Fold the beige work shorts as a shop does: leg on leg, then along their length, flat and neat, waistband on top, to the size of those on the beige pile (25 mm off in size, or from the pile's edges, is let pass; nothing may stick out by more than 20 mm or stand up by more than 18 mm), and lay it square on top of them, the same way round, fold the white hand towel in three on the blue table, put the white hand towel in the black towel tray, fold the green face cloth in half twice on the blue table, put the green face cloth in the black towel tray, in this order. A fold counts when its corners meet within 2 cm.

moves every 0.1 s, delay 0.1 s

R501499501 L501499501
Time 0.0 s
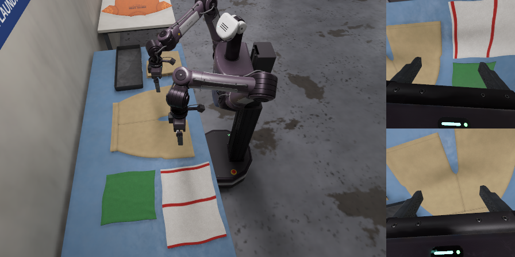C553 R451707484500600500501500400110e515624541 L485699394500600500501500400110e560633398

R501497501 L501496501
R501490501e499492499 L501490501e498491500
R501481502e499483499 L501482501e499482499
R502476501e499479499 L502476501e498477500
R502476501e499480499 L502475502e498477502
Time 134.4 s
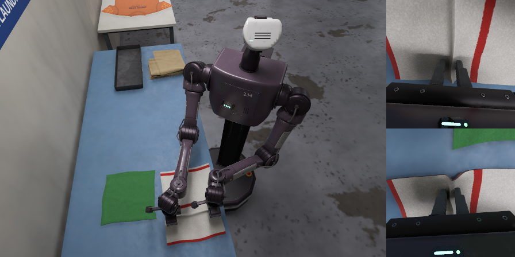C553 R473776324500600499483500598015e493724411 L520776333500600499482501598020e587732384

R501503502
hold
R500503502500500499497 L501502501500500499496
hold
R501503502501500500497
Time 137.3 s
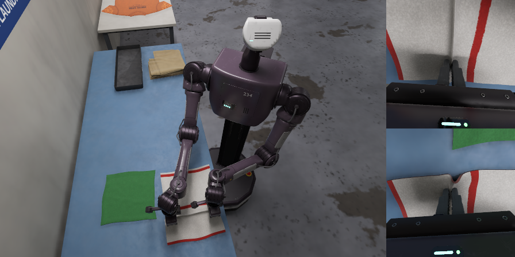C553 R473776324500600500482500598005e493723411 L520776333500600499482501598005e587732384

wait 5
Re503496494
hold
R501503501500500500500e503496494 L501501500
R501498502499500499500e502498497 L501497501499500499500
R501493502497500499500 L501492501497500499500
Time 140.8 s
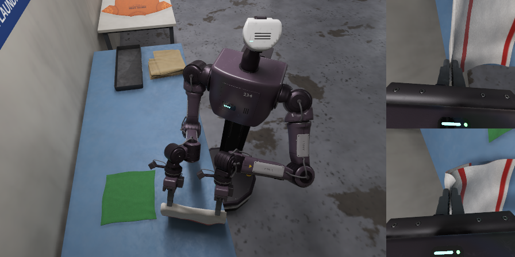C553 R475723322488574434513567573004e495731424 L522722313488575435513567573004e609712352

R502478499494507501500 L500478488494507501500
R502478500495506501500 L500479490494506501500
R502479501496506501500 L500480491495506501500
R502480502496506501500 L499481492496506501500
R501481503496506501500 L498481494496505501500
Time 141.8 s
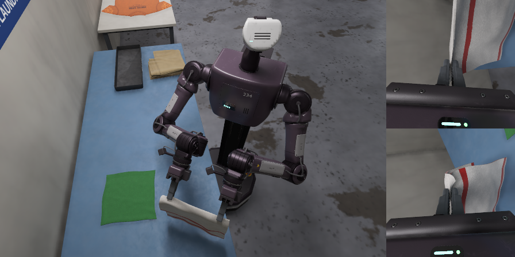C553 R477702322470563428525578558004e461715418 L521702303470563429525578558004e606718359

R501497502499501500500 L500497500499500500500
L501499501
R501499501500500500500
hold
hold
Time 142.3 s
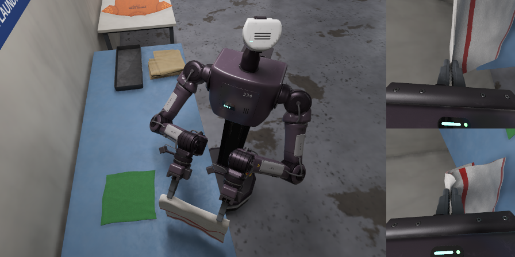C553 R477701322469562428525579556004e460713418 L521701302469562428525578557004e605718359

hold
hold
hold
L501499502
hold
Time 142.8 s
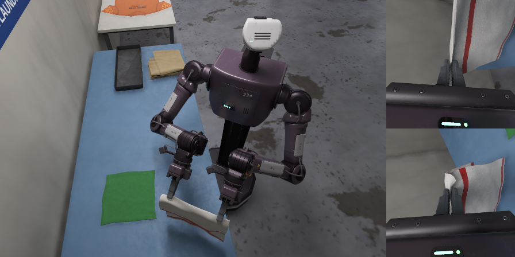C553 R477701322469562428525578557004e460713418 L521701302469562428525578557004e605718359

hold
hold
hold
hold
hold
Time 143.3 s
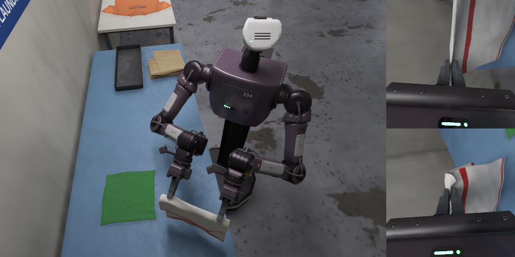C553 R477701322469562428525578557004e460713418 L521701302469562428525578557004e605718359

hold
hold
hold
hold
hold
hold
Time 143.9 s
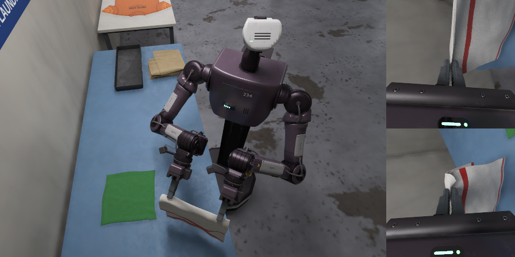C553 R477701322469562428525578557004e460713418 L521701302469562428525578557004e605718359

B499500497
B495498489
B490495479
B485493469
B480491460
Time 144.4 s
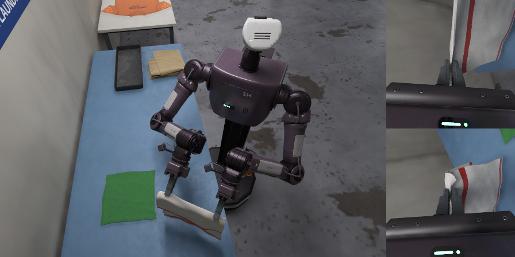C553 R473701326466562429527578556004e458713423 L517701305466563430527578556004e603718359

B476489451
B472487443
B469486437
B466486432
B464485427
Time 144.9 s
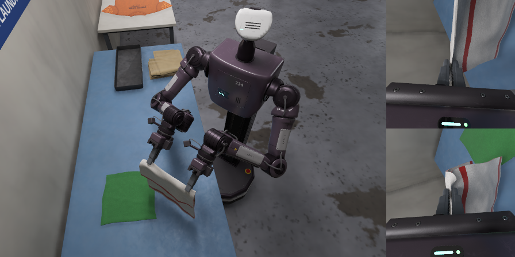C553 R451701362453562437537579549004e456713459 L490701332453562437537578550005e585718368

B463484423
B462484422
B461484422
B461484423
B463484424
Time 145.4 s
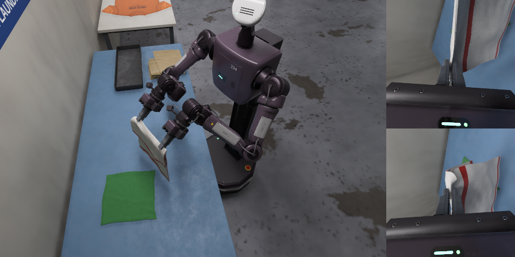C553 R433701420437562453550579536004e466713511 L461701380437562453550578537004e563718387

B465485428
B467486433
B470487438
B474488445
B477490453
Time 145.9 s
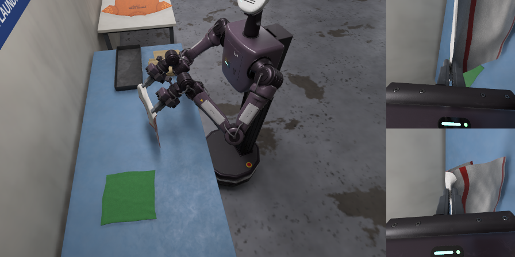C553 R432701476427562472558579522004e488713554 L449701430427562472558578522004e548718409

L501500499 B481492462
B486493471
B491495481
B496498491
hold
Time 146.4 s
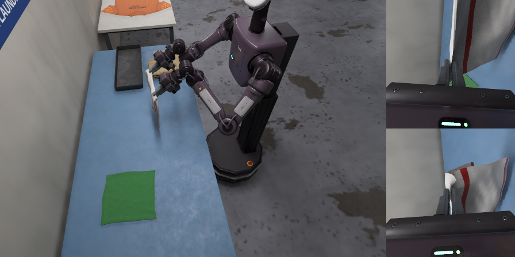C553 R437701503423562482560579514004e503713573 L448701456424562482561578514004e543718421

hold
hold
hold
hold
hold
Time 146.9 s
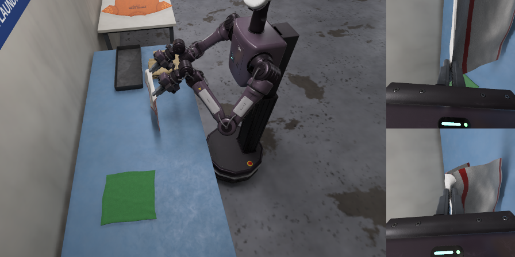C553 R437701503423562482560579514004e504713574 L447701456424562483561578514004e543718422

hold
hold
hold
hold
hold
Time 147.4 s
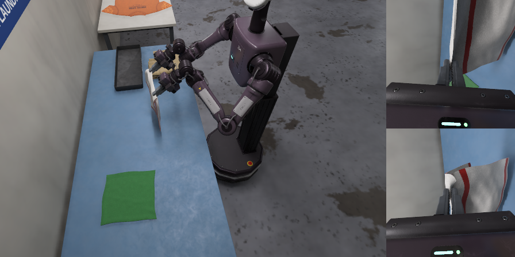C553 R437701503423562482560579513004e504713574 L447701456424562482561578514004e543718422

hold
hold
hold
hold
hold
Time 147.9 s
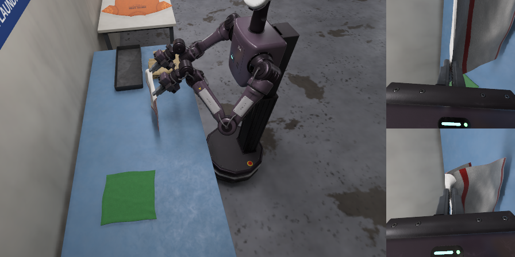C553 R437701503423562482560579513004e504713574 L447701456424562482561578514004e543718422

hold
hold
hold
hold
hold
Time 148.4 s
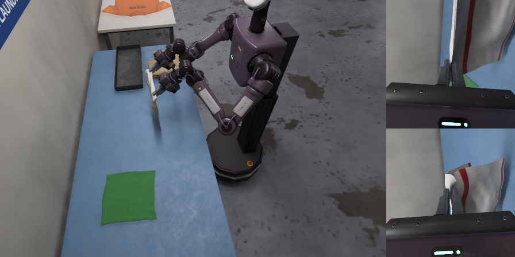C553 R437701503423562482560579513004e504713574 L447701456424562482561578514004e543718422

hold
hold
hold
hold
hold
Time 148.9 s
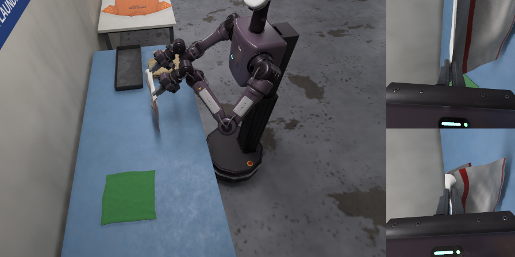C553 R437701503423562482560579513004e504713574 L447701456424562482561578514004e543718422

hold
hold
hold
hold
hold
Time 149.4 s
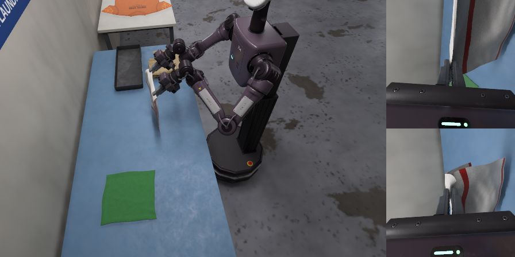C553 R437701503423562482560579513004e504713574 L447701456424562482561578514004e543718422

hold
hold
hold
hold
hold
R495499499 L495500499
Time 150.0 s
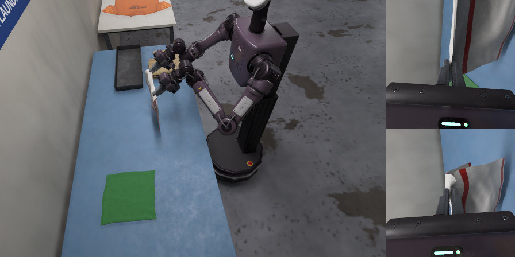C553 R437701503423562482560579513004e504713574 L447701456424562482561578514004e543718422

R488500498e511515480 L488500498
R486501497 L485501498
R486502498 L486502498
R488503498 L487503498
R489504498500501501500 L489504498500501501500
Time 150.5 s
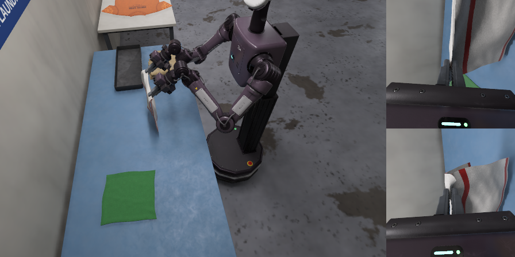C553 R430702502424562482561578514004e508718566 L441702455424562482561578514004e541720427

R490504499 L490505499
R492506500 L492507500
R495507500 L494508500
R497509501 L497509500
R500510502500501501500 L500510501
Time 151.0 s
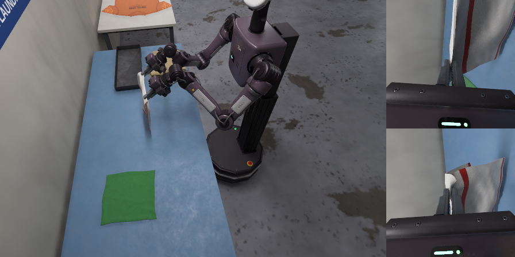C553 R425706501423562483560579513004e513722558 L435706454423562483560579513004e541723434

R503512502 L502512503499501501500
R506515503500501501500 L505516504
R509518504 L508518504500501502500
R511518504499501501500e525514495 L510518503
R512518503499501502500e526513494 L511518503499500501500
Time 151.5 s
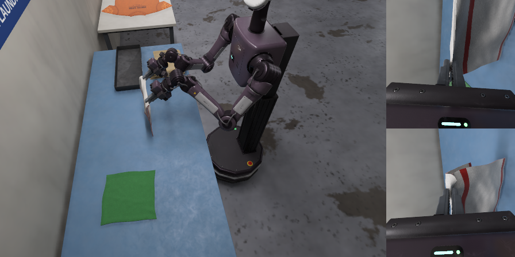C553 R426713502422561484560579513004e521728557 L436713455422561484560579512004e547727436

R514518503 L512518503499500502500
R515518503500500502500 L514518503
R517517504 L517517504500500501500
R519516504499500502500 L519517504499500502500
R521517504 L521517504
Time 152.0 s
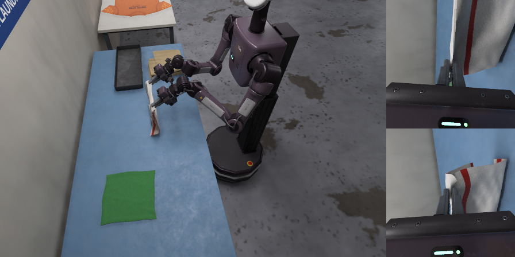C553 R432723504421559484557581512004e535734558 L442723457421559484557581512004e557731434

R522517504500500502500 L522517504499500502500
R523517504 L523517505e519501488
R523518505499500502500 L524517505499500502500e519500488
R523517505e533504507 L524517505e519501490
R524517505500501502500e532502505 L524518505500500502500e519501492
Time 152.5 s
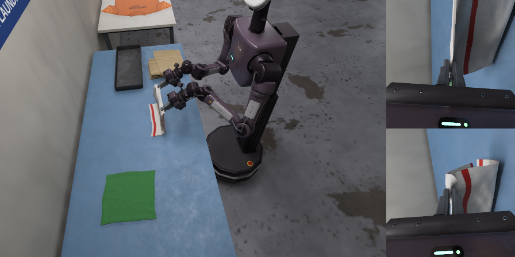C553 R445734507419556483554583512004e550738565 L455734459419556483554583511004e568732427

R523517504500501502500e528500510 L523518504
R522518504499500502500e525498515 L522518505499500502500
R521519504499500502500e524497517 L521518505
R521518505499500502500 L521518505499500502500
R521518505500500503500 L521518504499500503500
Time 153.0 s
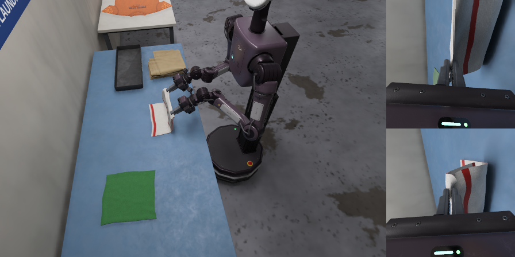C553 R457744509417553483552585511004e566737572 L467745462417553483552585511004e579732423

R521519504500500503500 L521519504499500503500
R521520504499500503500 L521519504499500503500
R520519504499500503500 L520519504499500503500
R520518504499500503500 L520518504499500503500
R520518504 L519518504499500503500
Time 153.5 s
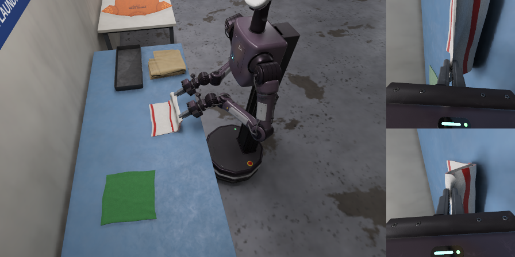C553 R469755511414548482547588510004e576734581 L478755464414548482547587510004e590731422

R518517504500500502500 L518517504500500503500e510497497
R517516504500500503500 L517515504500500503500e508497497
R516514503499500503500 L516514503499500502500e508498499
R515513503499500503500 L515513503499500502500
R513512503 L513511502499500503500
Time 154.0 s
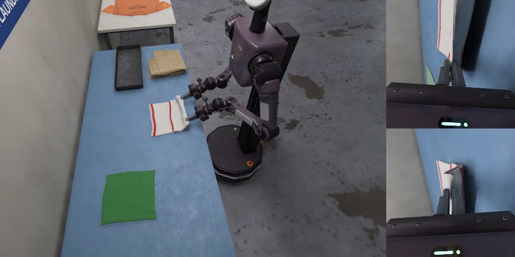C553 R478764513412544482543590509004e582730587 L488765466412544482543590509004e596730421

R512510503500500502500 L512510502
R511509502 L511509502500500502500
R510508502499500502500 L510508502
R509507502 L509507502500500501500
R508506502500500501500 L508506502499500502500
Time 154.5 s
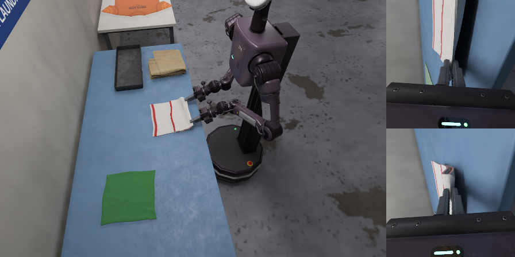C553 R484770514411541481540591508004e585728589 L494770467411541482540591509004e600729421

R507505502500500502500 L507506502
R506504502 L507505502
R504502501 L504502501500500501500
L502500500
R501500500
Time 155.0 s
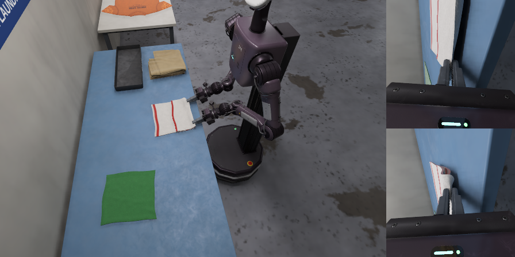C553 R488773515410539481538592508004e587727590 L497773468410539482538592508004e601729422

hold
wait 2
R501499501 L500499501
hold
L500500501
hold
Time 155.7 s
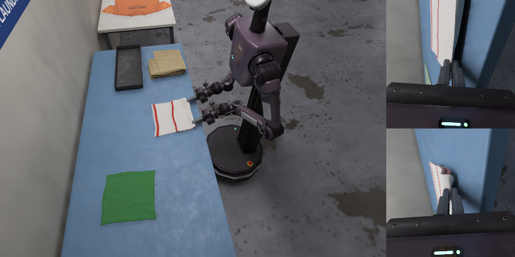C553 R488773515410539481538592508004e587727590 L497773468410539482538592508004e601729422

hold
hold
R500497501500500500510 L500497500500500500510
R499495500500500500514 L499494500500500500514
R499495500 L499495500
R499496500 L500496500
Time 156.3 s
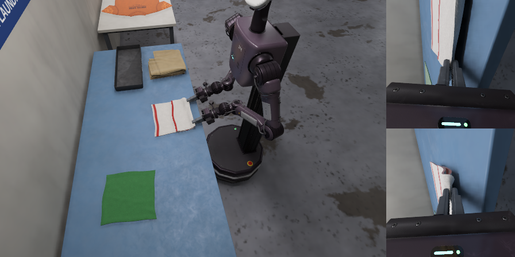C553 R487772515410540481539592508004e587727590 L497772468410539482538592508008e601729422

hold
L500499500
hold
hold
R501499500
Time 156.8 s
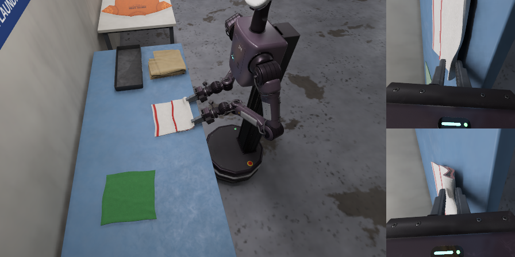C553 R487771515410539481539592508018e587727590 L496771468410539482538592508018e601729422

L502498501
R504498501 L504497501
R506496502 L506497501
R508495502 L509496502
R510494502 L511494502
R512494502 L512493502
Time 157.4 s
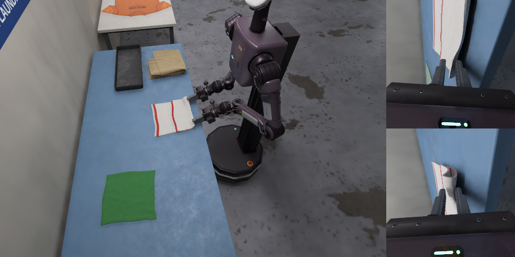C553 R489770515410539481539592508018e588726591 L499770468410539482538592508018e602729422

R512494503 L511494503e503499499
R508496502 L507496502e500500499
hold
hold
hold
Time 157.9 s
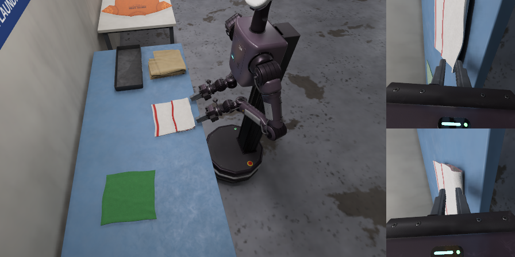C553 R493768516410539481538592508018e590724593 L503768469410539482538592508018e604728421

hold
R500495499 L501495499
R499490498500500500503 L500490497500500499503
R497488497500500499500 L498488496
R495487496500500498506 L496487495500500499506
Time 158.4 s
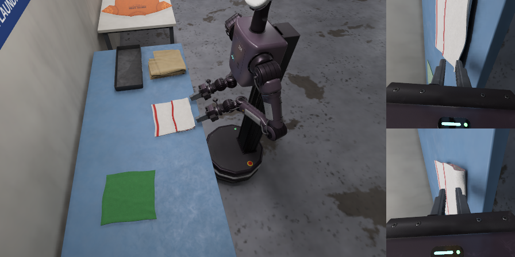C553 R493766516410539481538592508018e590725593 L503766468410540482539592508018e604728420

R492486496 L493486495500500498500
R490486496500500498500 L490487495501500497508
R486489497501500494500 L486489495501500494500
R481491497502500491504 L482490495502500491500
R473491496503500489500 L474491495503500489500e478507504
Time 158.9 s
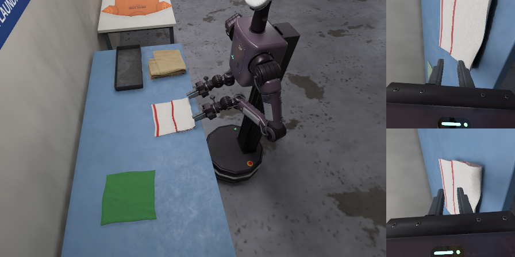C553 R488759513413545482544589509024e589727589 L498759465413545482544589509026e602728419

R467491494503500488500 L467492494503500488504e471509506
R462493493503500487500 L462492493503500487500e467509508
R460494493503501486504 L461493493503500486500e466508511
R462495494502501486500 L462495493503500486500
R466497494502500486500 L466497493503500487500
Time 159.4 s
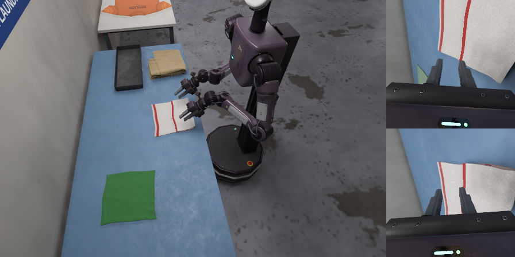C553 R468755510426565485564576513032e574737570 L479755462426565485564576514030e586732423

R471500496503500486500 L471499494503500487500
R475501496503500487500 L475501496502500487500
R476501496502500487500 L477502496502500487500
R477501496502500487500 L478502496503500487500
R479501496503500488500e455487497 L479502497503500488500
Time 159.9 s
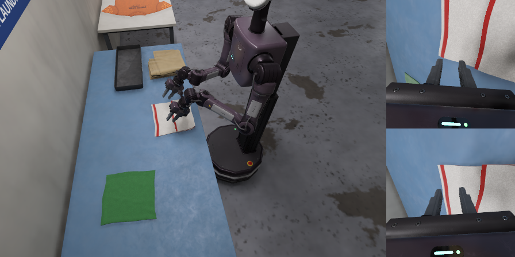C553 R453755507443581488579558516032e545737556 L463755459443581487580558517030e571736437

R481502497503500488500e463486495 L481502497503500489500
R484503498502500488500e471487488 L484502497503500489500
R486503497502500489500 L485503498502501489500
R488503498502500490500 L487503498502500490500
R489503498502499491500 L489504498502500491500
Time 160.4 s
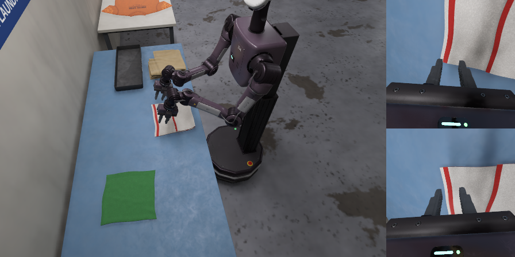C553 R441758505465593493592535518032e525730552 L451758456466594493592535519030e554732447

R491504498502500492500 L491504498502500492500
R493504499501500493500 L493504499502500493500
R495503499501500494500 L495503499501500494500
R497503499501500495500 L496503499501500495500
R498501500
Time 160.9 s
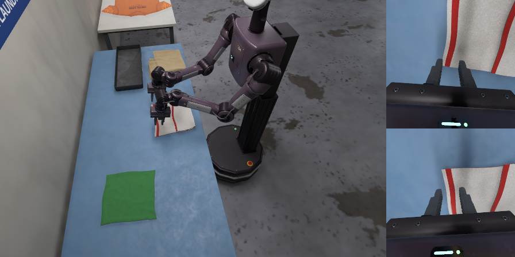C553 R435760504480598496596520520032e518724546 L446760455481598496596520520030e543727451

hold
R501498501500500500500
hold
hold
R501503499500500499500 L500503500500500498500
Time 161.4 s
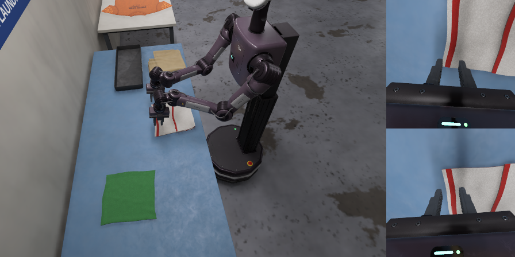C553 R435761504483598496596518520032e517723545 L445761455483598497596518520030e542726451

R501508498501500497497 L500507500500500497500
R500511497501500496500 L500511499501500496500
R501513497501499496500 L500513499501500495497
R501514497501499495500 L500514500501499495500
R500514497501500495500 L500514499501499495500
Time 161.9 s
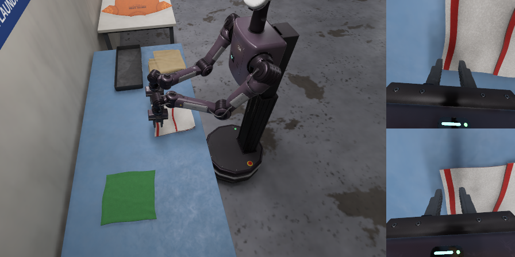C553 R434766503489599498597512521029e516721541 L445766455489599498597511520030e539724453

R500514497501500495500 L500514499501500495500
R500514497501500495497 L500513500501500495500
R501511497501500496500 L500511499501500496500
R501508498501500497500 L501508499501500497500
L501503500
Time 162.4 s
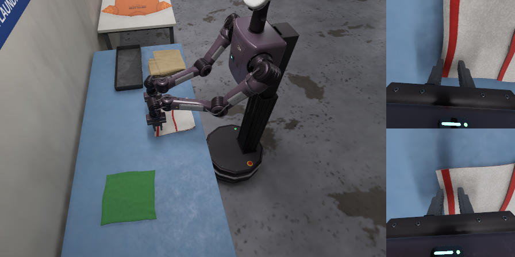C553 R434774501499600500598501521026e514716535 L444774454499600500598501521027e534720455

R502500500
R502499501
hold
hold
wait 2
R502498502
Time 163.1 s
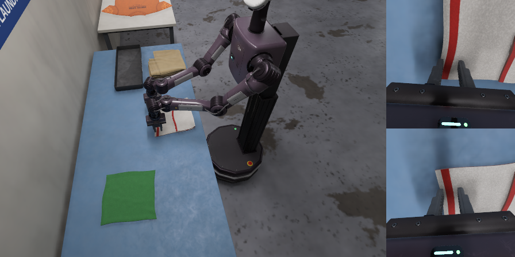C553 R434775500500600500598500521026e513715534 L444775454500600500598500521027e534720455

hold
hold
hold
R501500500 L501500500
R501501500 L501502500
L502503500
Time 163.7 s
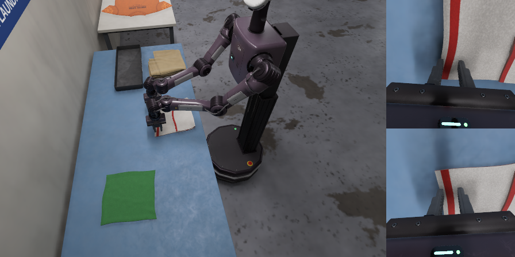C553 R434775500500600500598500521026e513716534 L444775454500600500598500521027e534719455

R502500501 L502502500
R502501501 L502503500500500500497
R501501501
R501501501
R501502501 L502503500500500500496
